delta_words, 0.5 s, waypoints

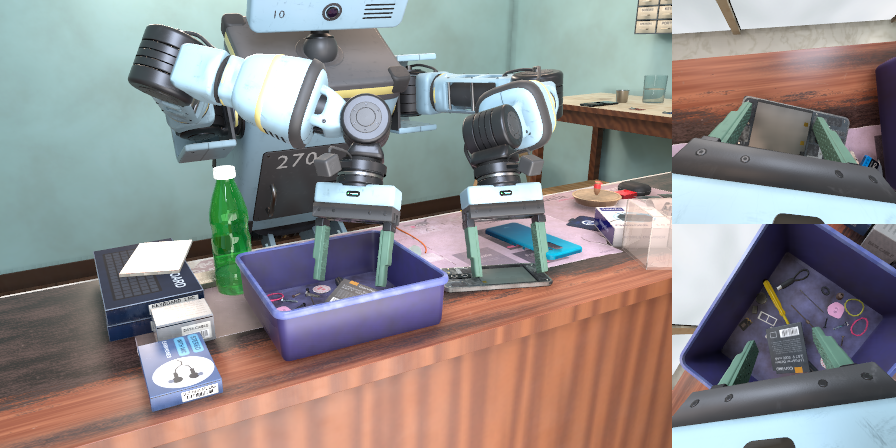R 7 312 722, -14 90 -40, -94 0 34, 76. L 242 340 794, 4 89 -46, -100 1 -8, 87. Camera 366, -1 31 95, 100 4 0

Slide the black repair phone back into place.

R left 23 up 93 away 38 tipaway 0 L right 0 close 1
